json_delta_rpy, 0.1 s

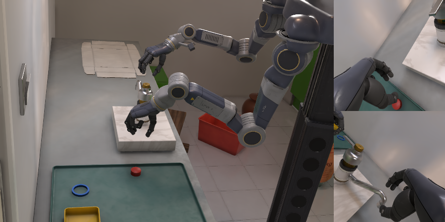R 548 -209 201, 27 21 -94, 74 57 34, 46, tips 15 17 124, 24 77 125, 7 77 125, -10 40 66, -21 39 60. L 513 183 138, -1 0 -100, -98 20 1, 36, tips 15 -22 124, 24 -73 125, 6 -72 125, -10 -41 66, -21 -39 59. Base. Camera 375 1434 884, 4 -89 -46, -99 -11 11

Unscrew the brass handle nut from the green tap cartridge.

{"right": {"grip": 0.48}, "left": {"position": {"x": 1.5, "y": -20.2, "z": 18.6}, "rotation": {"roll": 0.0, "pitch": 0.1, "yaw": -9.7}, "grip": 0.32, "index": {"index_x": 0.0, "index_y": 2.5, "index_z": 0.0}, "middle": {"middle_x": -0.1, "middle_y": 1.0, "middle_z": -0.1}}}
